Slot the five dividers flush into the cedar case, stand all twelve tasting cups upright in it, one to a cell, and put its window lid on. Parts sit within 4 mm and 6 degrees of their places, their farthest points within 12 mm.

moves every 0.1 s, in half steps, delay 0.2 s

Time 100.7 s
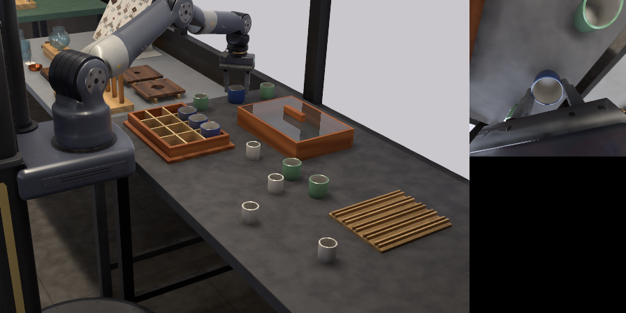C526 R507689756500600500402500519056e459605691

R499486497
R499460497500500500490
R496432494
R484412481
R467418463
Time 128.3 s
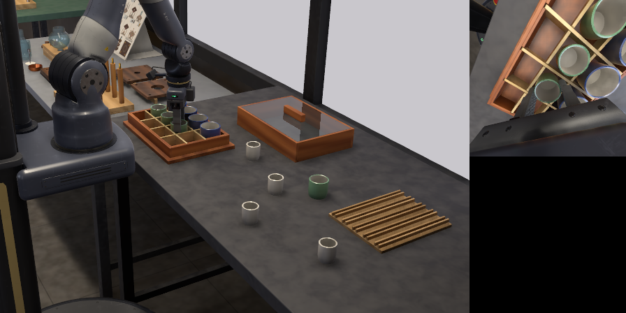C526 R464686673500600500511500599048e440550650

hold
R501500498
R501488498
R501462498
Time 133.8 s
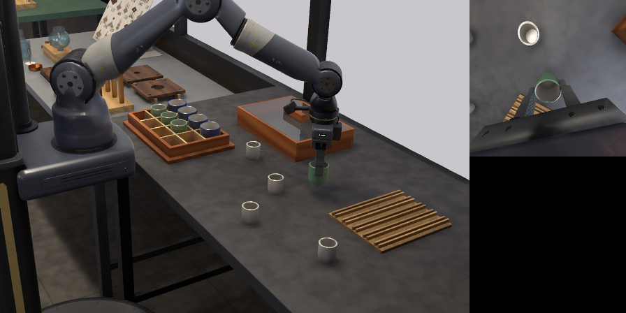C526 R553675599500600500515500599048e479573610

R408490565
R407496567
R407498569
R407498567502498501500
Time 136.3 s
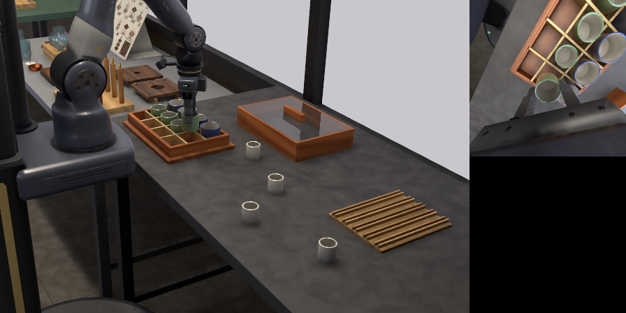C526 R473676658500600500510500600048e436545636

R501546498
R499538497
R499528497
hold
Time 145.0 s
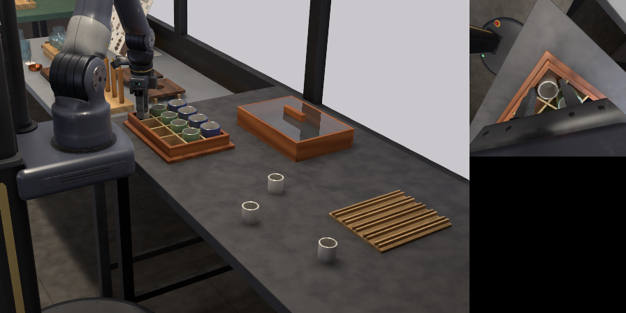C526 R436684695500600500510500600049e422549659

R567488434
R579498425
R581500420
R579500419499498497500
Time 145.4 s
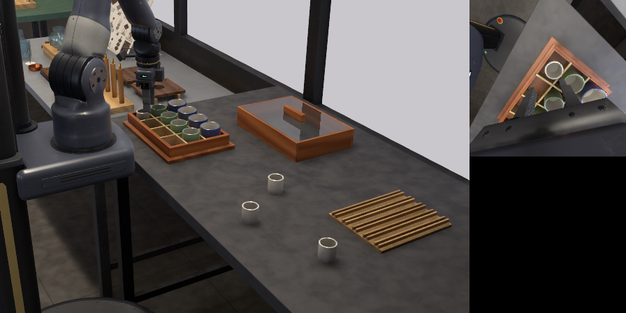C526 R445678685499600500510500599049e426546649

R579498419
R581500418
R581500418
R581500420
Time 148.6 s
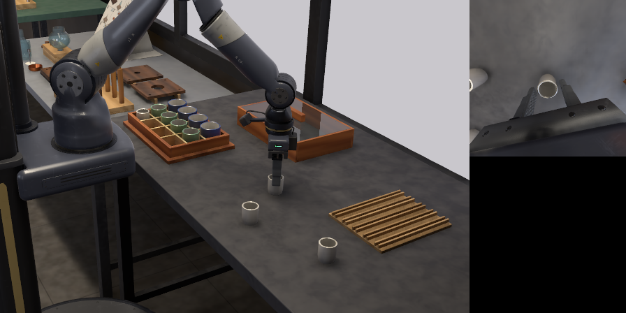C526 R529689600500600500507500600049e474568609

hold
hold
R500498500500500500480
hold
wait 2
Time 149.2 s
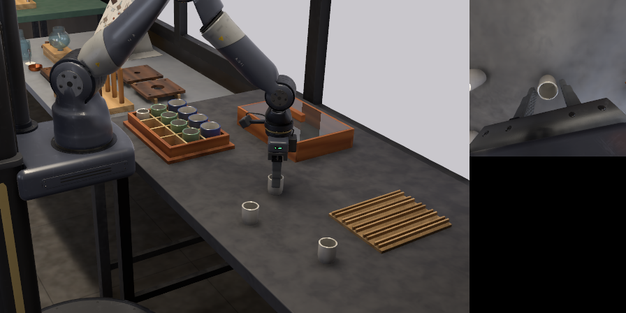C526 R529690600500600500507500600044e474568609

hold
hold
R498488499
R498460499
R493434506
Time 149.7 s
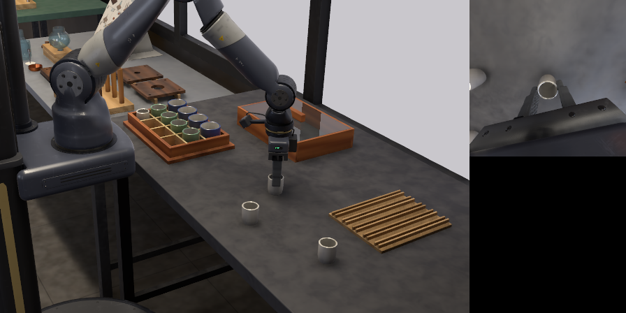C526 R529689600500600500507500600038e474567609

R481416516
R463420533
R440450556500498500500
R422478573
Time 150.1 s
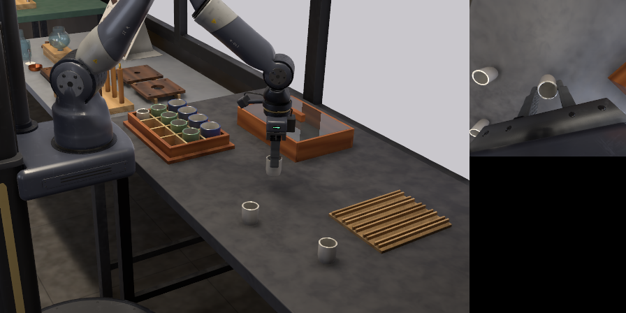C526 R525673604500600500507500600038e463558612

R416492577
R416498577
R416500579502498501500
R416498579
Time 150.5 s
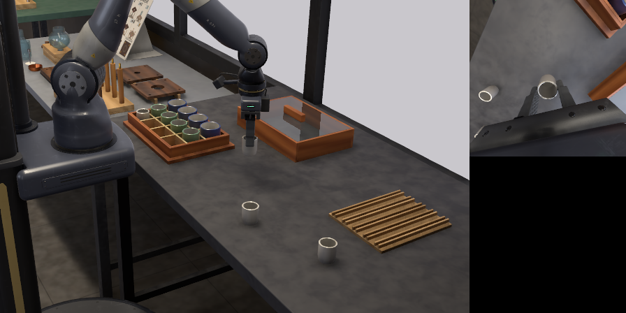C526 R508670620500600499506501600038e451550620

R416498579
R416500577
R416500577502498501500
R416498577
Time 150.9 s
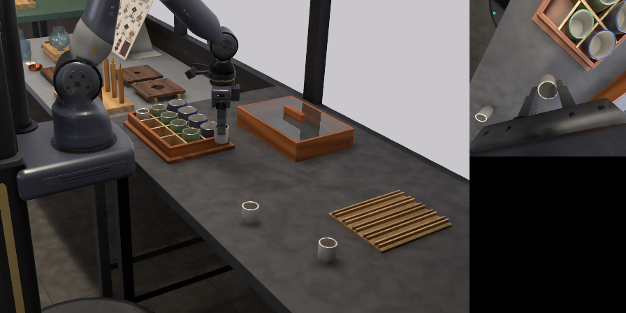C526 R490671637501600499505501600038e440545626

R416498579
R416500579
R416500579501498503500
R416500579
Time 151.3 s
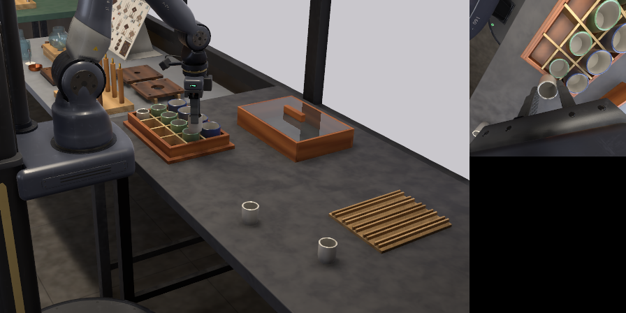C526 R472670654501600499504501600038e430542631

R417498579
R417498579
R421500576502498501500
R432508564
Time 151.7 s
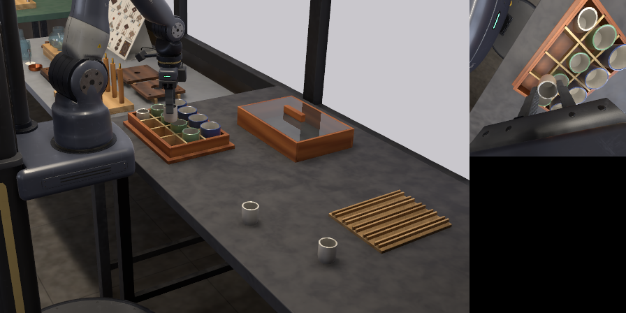C526 R454670671501600499503501600038e423542636

R458520542
R481524521
R495516507
hold
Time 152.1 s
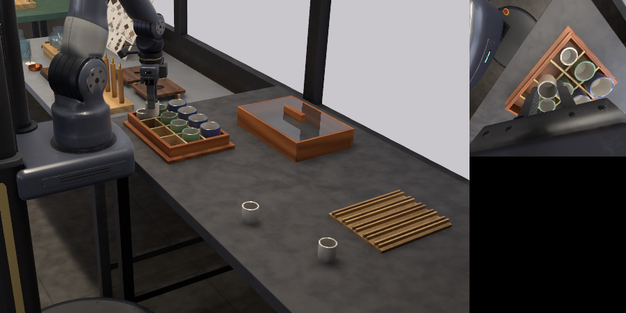C526 R444674680500600500502500600038e422543643

hold
hold
hold
R501504498
R501516496
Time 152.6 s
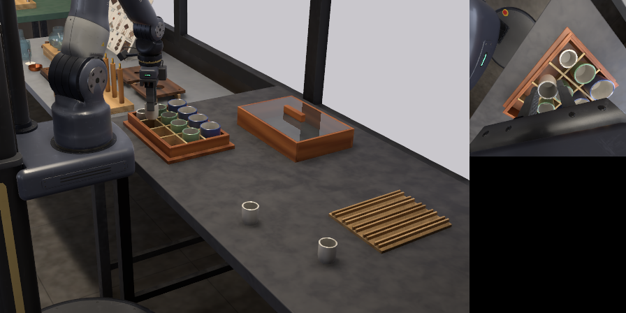C526 R444675681500600500502500600038e422543644

R503530497
R503540499
R500544500
R501538498
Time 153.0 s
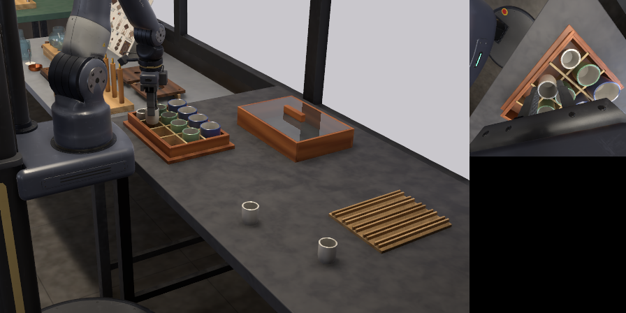C526 R444681680500600500502500600038e426546649

R501526498
hold
R499502497
hold
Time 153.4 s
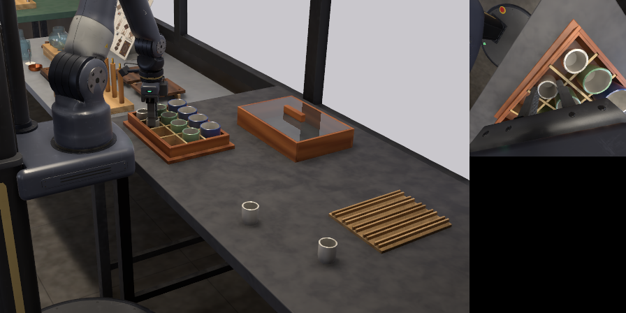C526 R444686680500600500502500600038e429549655

hold
R499500497500500500511
hold
R501498498
hold
R500488500
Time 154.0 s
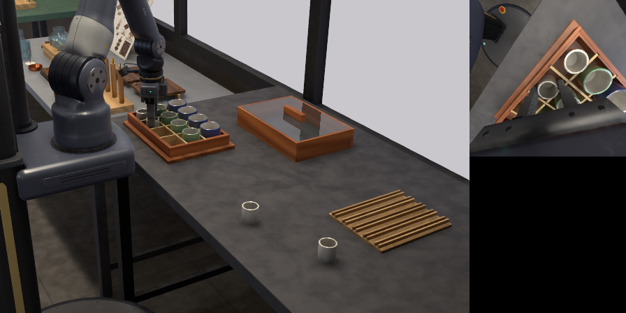C526 R444686680500600500502500600049e429549655

R500462500
R510448485
R535466449
R555492420
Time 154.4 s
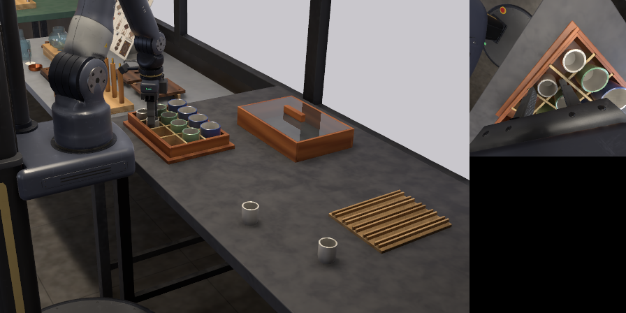C526 R445681680500600500502500600049e426545648

R566500408
R567500406
R567500406
R567500406
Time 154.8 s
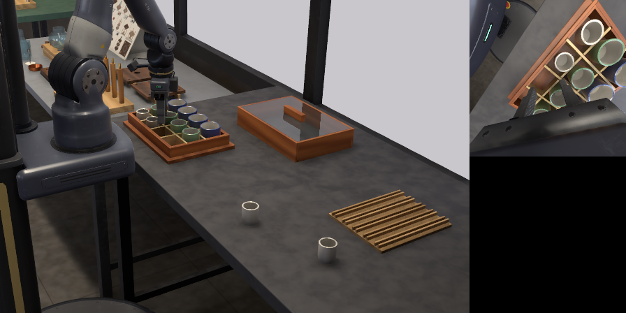C526 R456679664500600500502500600049e430544638

R568500404
R568502404
R568502404
R566502403498502499500
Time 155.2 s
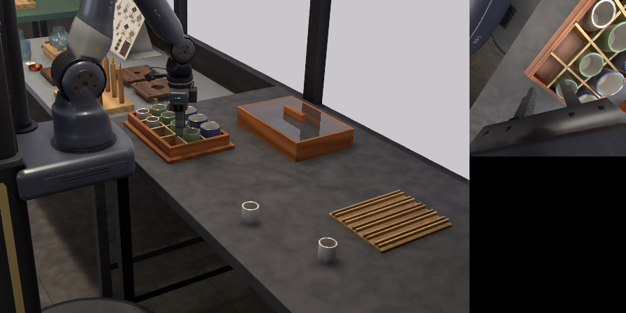C526 R472679641500600501502499600049e437544629

R568500404
R567500406
R568500404
R567502406
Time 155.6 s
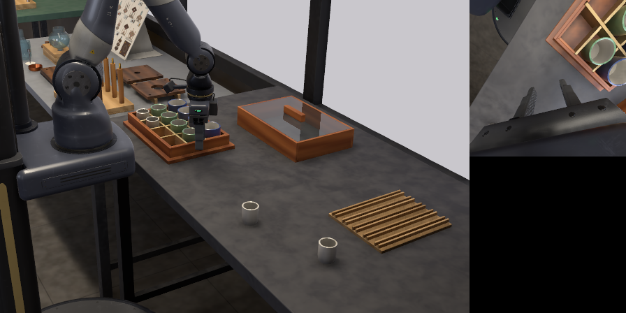C526 R486679621500600501503499600049e445547620

R568502404
R567502406
R567500406
R567500406
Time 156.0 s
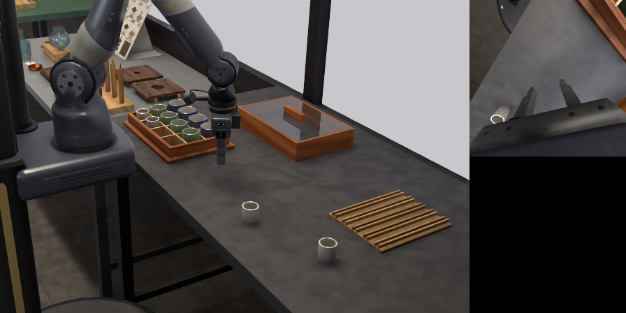C526 R498679604500600501503499600049e453551610

R564502407
R564502407
R564500409
R564500407
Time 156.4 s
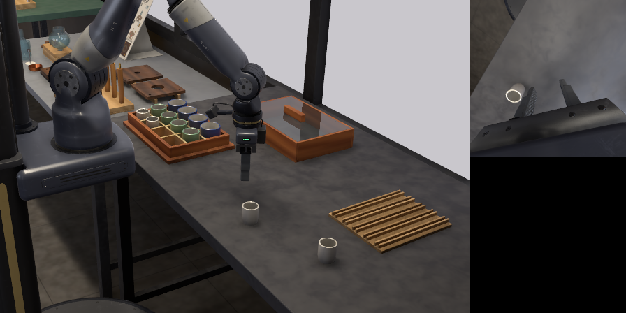C526 R514679581500600501503499600049e461558600

R564500409
R565500410
R565500410498502499500
R564500407
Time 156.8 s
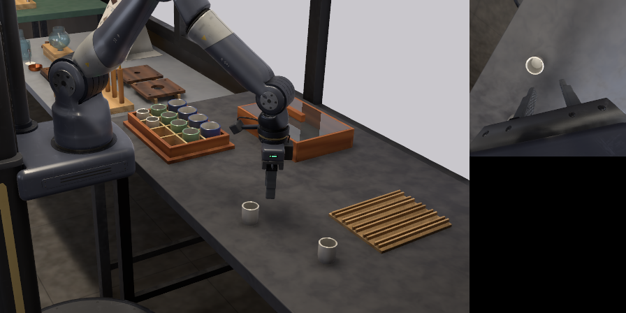C526 R528679561499600501503499600049e469569590

R564500407
R563500411
R561498414
R555500425
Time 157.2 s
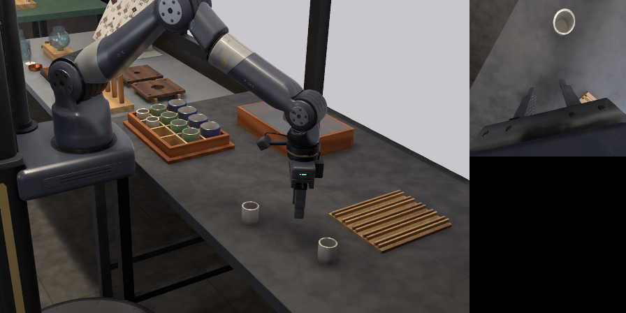C526 R542679541499600501504499600049e477585580

R537504448
R521506469
R510502487
hold
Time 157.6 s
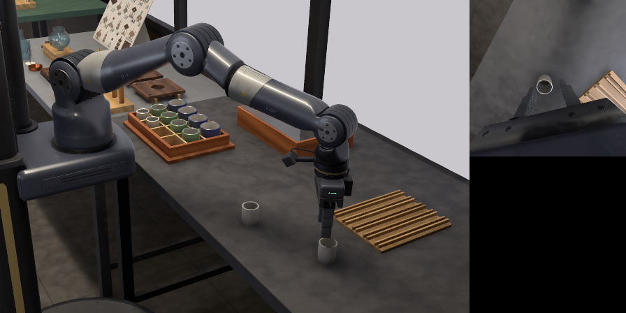C526 R550680529499600501504499600049e482602573

hold
hold
hold
R499504502
R501516503
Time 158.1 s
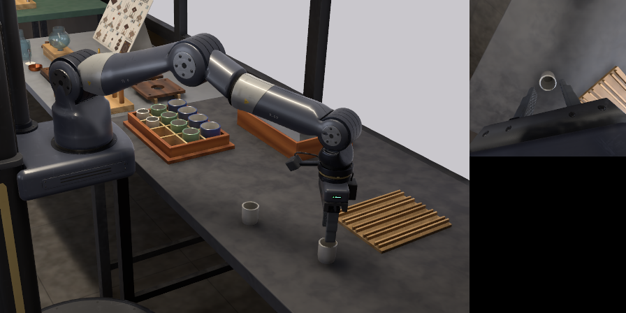C526 R551681528500600500504500600049e482603573

R501528503
R500534500
R500532500
R497518501
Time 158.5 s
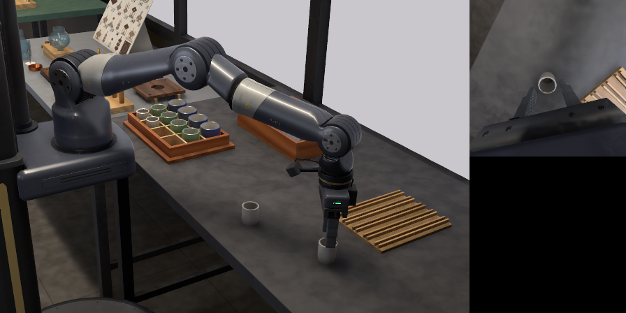C526 R552687528500600500504500600049e483606573

R497508501
hold
hold
hold
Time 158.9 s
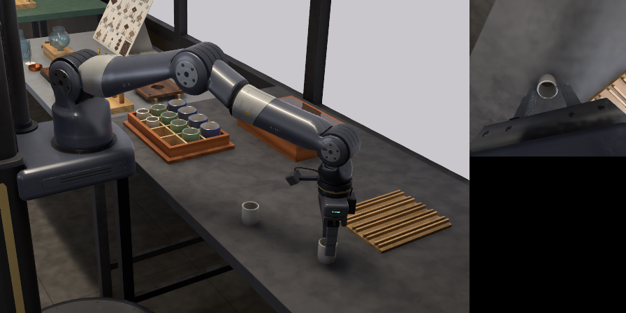C526 R552689528500600500504500600049e483608572

R499498502500500500480
hold
hold
hold
R497486501
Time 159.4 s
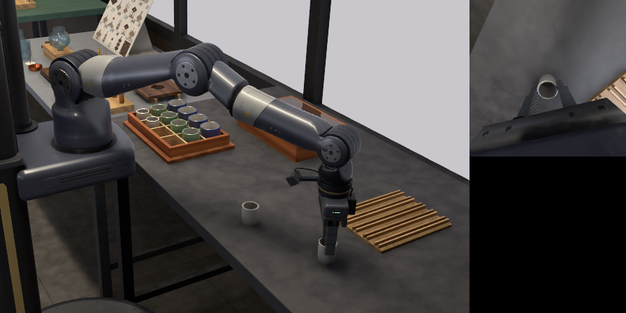C526 R552689528500600500504500600038e483608572

R497460501
R495432507
R486416518
R473422537
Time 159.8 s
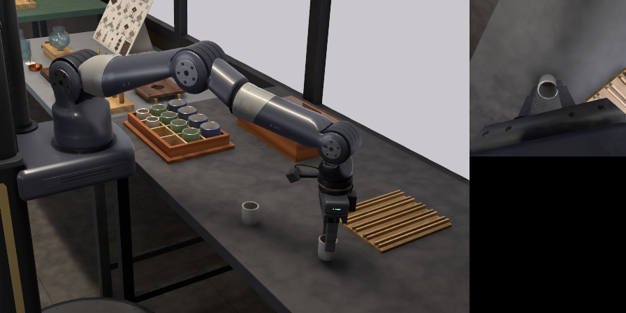C526 R551682529500600500504500600037e482603573

R454448562
R440474582500500500500
R433490588
R433498590
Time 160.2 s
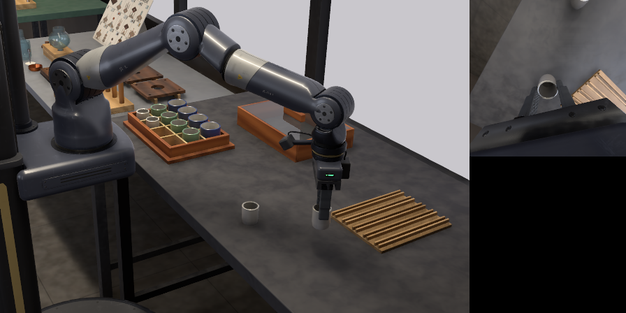C526 R543670541500600500504500600037e475581581

R433500590
R433498590
R433498590502498501500
R433498588
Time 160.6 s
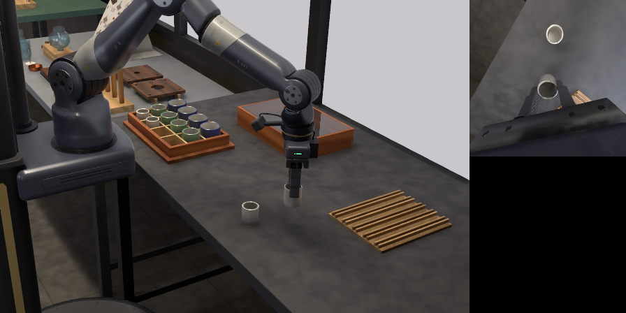C526 R531670558500600499504501600037e466565591

R433498588
R435498589
R435500589
R435500589
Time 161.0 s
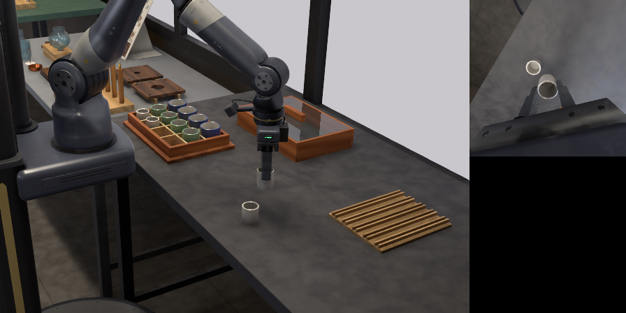C526 R517670577501600500503500600037e457555601

R435498589
R435498589
R435498589
R436500587
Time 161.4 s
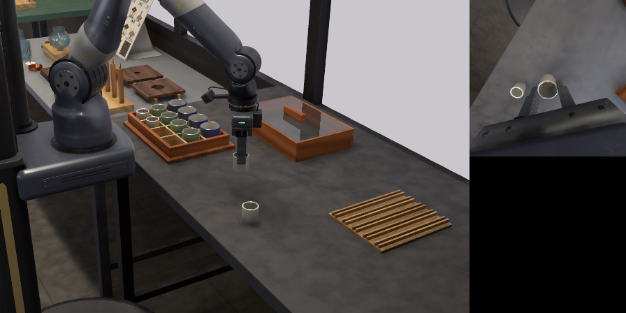C526 R501670599500600500503500600037e447548611

R436500587
R435498589
R435498589
R435500589502498501500
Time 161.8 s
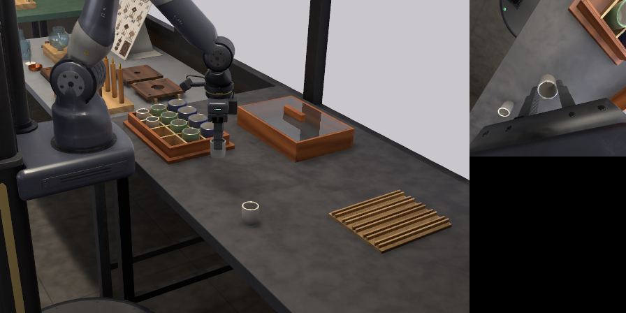C526 R488670618500600499503500600037e438544619

R437500589
R435498589
R435498589
R435500589
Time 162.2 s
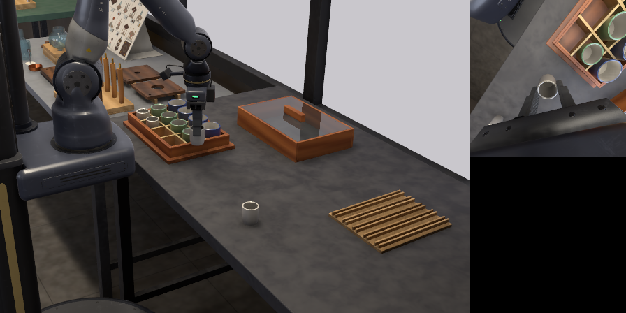C526 R475670634500600499503501600037e429541625

R437500589
R438500587
R441502586
R451510571
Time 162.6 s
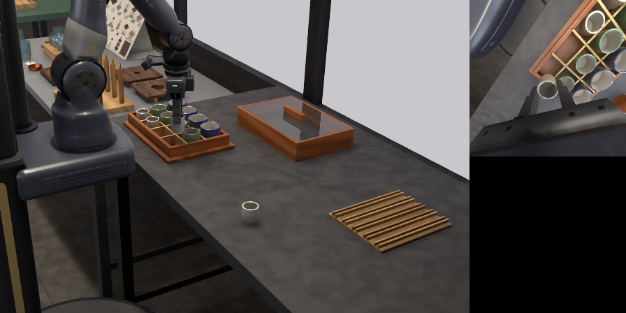C526 R462670653501600499503501600037e423541630

R470522544
R488524521
R498514506
hold
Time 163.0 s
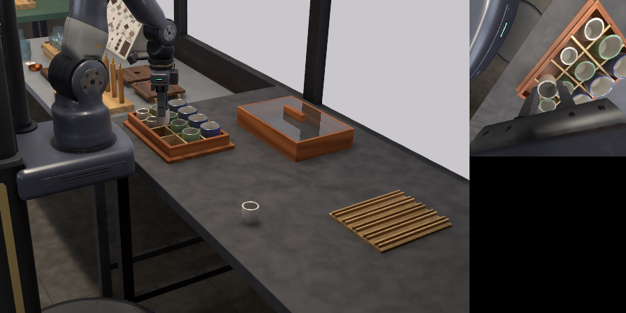C526 R453674666500600500503500600037e424542636

hold
hold
hold
R501504498
R503518497
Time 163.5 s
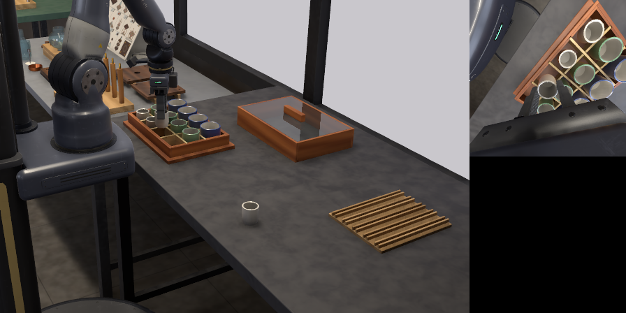C526 R453675666500600500503500600037e425542637

R503530497
R503540499
R501542498500498500500
R499536497
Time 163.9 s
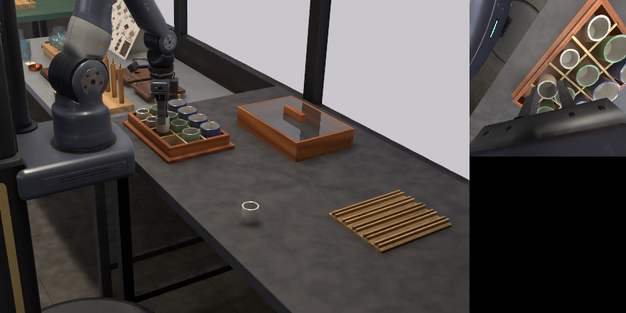C526 R453682666500600500502500600037e430545642

R499526497
hold
R501502498
hold
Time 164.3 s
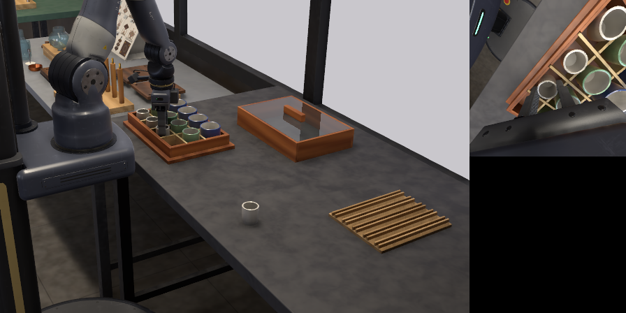C526 R453686666500600500502500600037e435548647

hold
R501500498500500500512
hold
hold
R500498500
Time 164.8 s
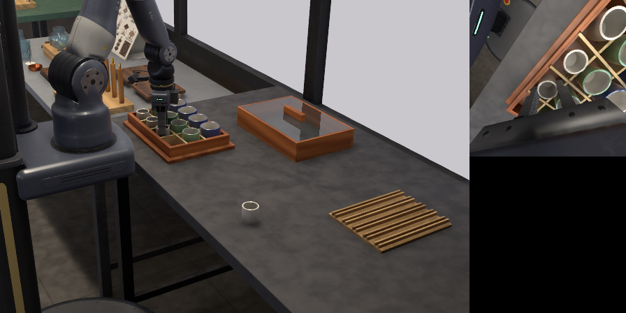C526 R453686666500600500502500600049e435548647

R500486500
R500460500
R508450484
R528468451
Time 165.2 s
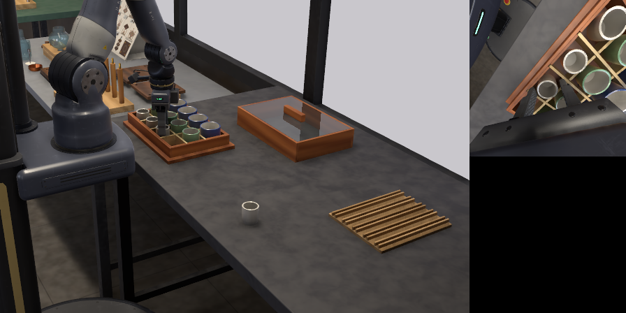C526 R453684666500600500502500600049e432546644

R546490421
R555500410
R556502406500498500500
R555502403
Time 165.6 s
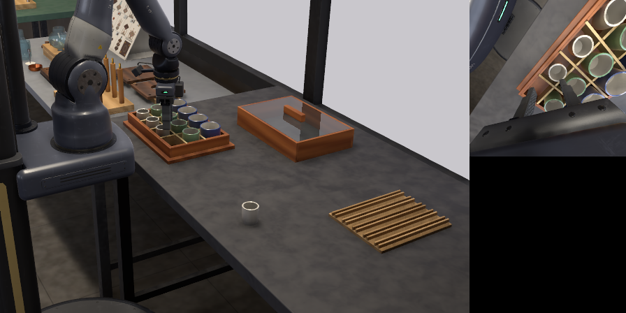C526 R461679652500600501502499600049e432543634

R555500403498498499500
R557500404
R557500404498498499500
R557502404
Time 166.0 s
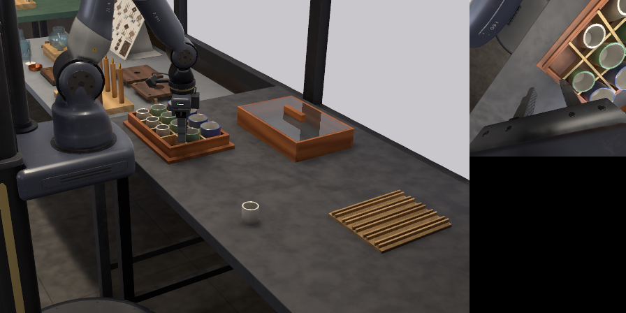C526 R471679635500600501500499600049e438544625

R554502405498498499500
R555500403
R557500404498498499500
R556502406
